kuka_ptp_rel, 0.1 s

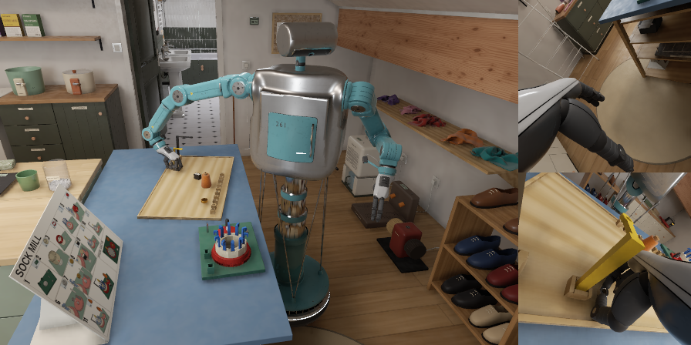R joints 3 82 -83 45 -2 74 8, 59 -621 4, 0 0 -100, 10 100 0, 5, tips 18 32 106, 19 60 108, 6 44 68. L joints -45 14 34 144 38 -73 -4, 192 365 90, -14 -3 -99, -99 -5 14, 96, tips 15 12 123, 21 -106 124, 4 -106 125. Torso joints 392. Base. Camera 1375 311 794, -84 -30 -45, -34 94 1

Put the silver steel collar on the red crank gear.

R: PTP_REL {A1 -0.16, A2 1.05, A3 0.01, A4 1.44, A5 0.18, A6 -0.40, A7 -0.02}
R: GRIP(1.2)
